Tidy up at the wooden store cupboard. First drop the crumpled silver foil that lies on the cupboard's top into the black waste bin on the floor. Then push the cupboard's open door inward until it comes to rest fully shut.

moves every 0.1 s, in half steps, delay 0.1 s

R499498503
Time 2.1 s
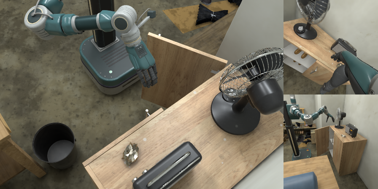C564 R519743393500600500561500421096t515488623i521606624m504606625r487607622l472604602e427721428

R496494486499502498500
R489488460500508496500
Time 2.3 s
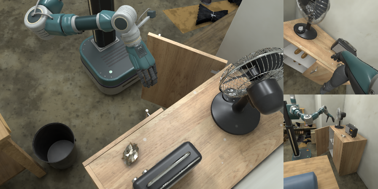C564 R519743392500600500561500421096t515488623i521606624m504606625r487607622l472604602e427721428

R484480430501512495500
R479474412502514492500
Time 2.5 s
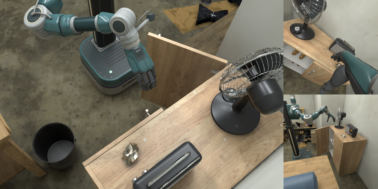C564 R517741385502600500558499418096t515488623i521606624m504606625r487607622l472604602e427721427

R476472402501516490500
R475472401501518490500
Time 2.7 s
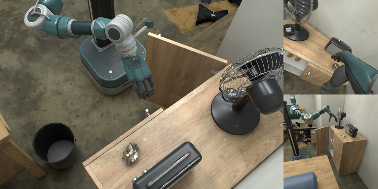C564 R515739375506600501553498415096t515488623i521606624m504606625r487607622l472604602e428719427

R475470401499518491500
R475472401499518491500
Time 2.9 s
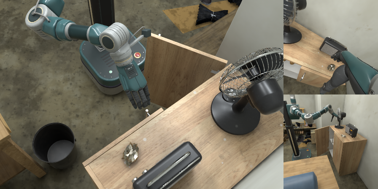C564 R512736364509600501547497412096t515488623i521606624m504606625r487607622l472604602e431718426

R475472401499516491500
R475472401501516490500
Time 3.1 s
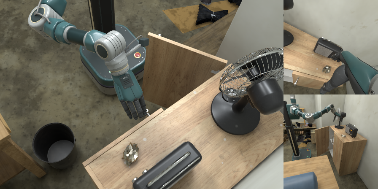C564 R510733353512599501542496409096t515488623i521606624m504606625r487607622l472604602e434716425

R476470402499516491500
R478472406499518491500
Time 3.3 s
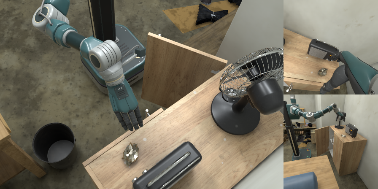C564 R507730343516599501537495407096t515488623i521606624m504606625r487607622l472604602e439714423

R482476420500516493500
R486480438499512494500
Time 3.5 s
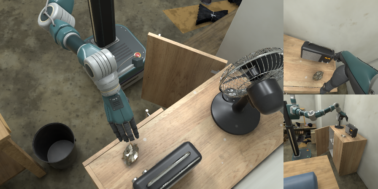C564 R505728334519598501531495405096t515488623i521606624m504606625r487607622l472604602e446710422

R491486466
R495492489
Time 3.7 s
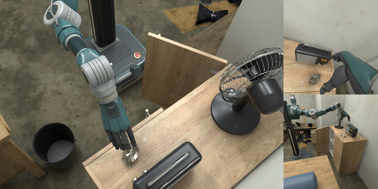C564 R504727329520598500529494404096t515488623i521606624m504606625r487607622l472604602e449707422

hold
R502498503
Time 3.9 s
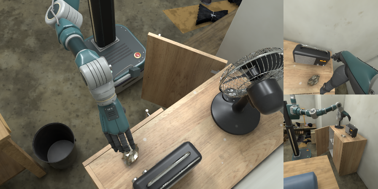C564 R504726329520598500529494404096t515488623i521606624m504606625r487607622l472604602e450707422

hold
hold
hold
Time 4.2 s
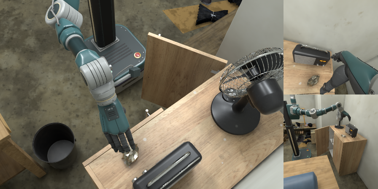C564 R504727328520598499529494404096t515488623i521606624m504606625r487607622l472604602e450707422

hold
R499498505
R499496510
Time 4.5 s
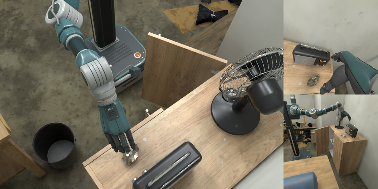C564 R504727328520598499529494404096t515488623i521606624m504606625r487607622l472604602e450707422

hold
hold
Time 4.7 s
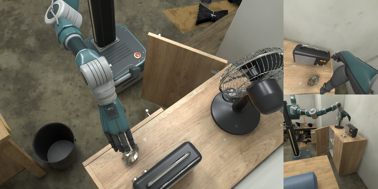C564 R504726329520598499529493404096t515488623i521606624m504606625r487607622l472604602e449707422

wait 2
R500502504
R500510504e509514499
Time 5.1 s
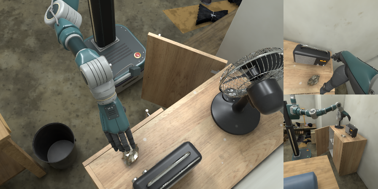C564 R504726329520598499529494404096t515488623i521606624m504606625r487607622l472604602e449707422

R500524504e511528498
R500536504e507538500
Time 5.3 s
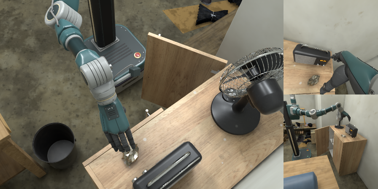C564 R504729329520598499529494404096t515488623i521606624m504606625r487607622l472604602e449710422

R500544504e503538498
R500550504e503544498
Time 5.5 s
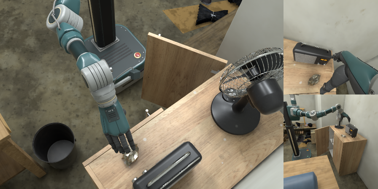C564 R504734329520598499529494404096t515488623i521606624m504606625r487607622l472604602e449714422

R499552505e503550501
R500532504e506532499
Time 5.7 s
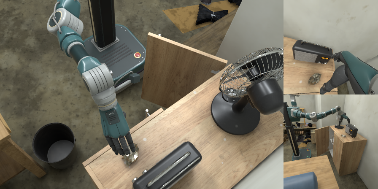C564 R504739329520598500529494404096t515488623i521606624m504606625r487607622l472604602e449720422

R500524504e504524500
R500522504e506524499
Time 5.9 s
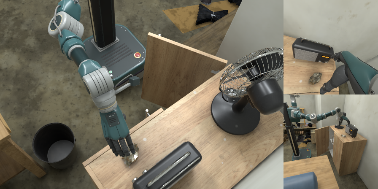C564 R504742329520598499529494404096t515488623i521606624m504606625r487607622l472604602e449722422

R500532504e506532499
R499530503e506530499
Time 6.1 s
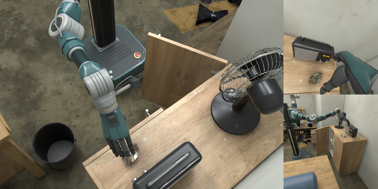C564 R504745329520598499529494404096t515488623i521606624m504606625r487607622l472604602e449725422

R500532504e506534499
R500532504e506536499
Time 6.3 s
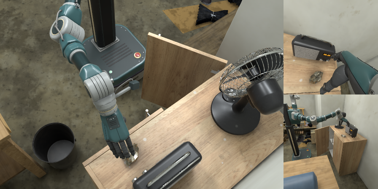C564 R504749329520598499529494404096t515488623i521606624m504606625r487607622l472604602e449729422

R500540504e508542498
R499546503e506546499
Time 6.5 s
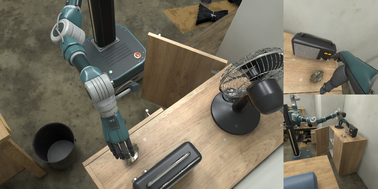C564 R504753329520598499529494404096t515488623i521606624m504606625r487607622l472604602e449733422

R500548504e504548500
R500544504e504544500
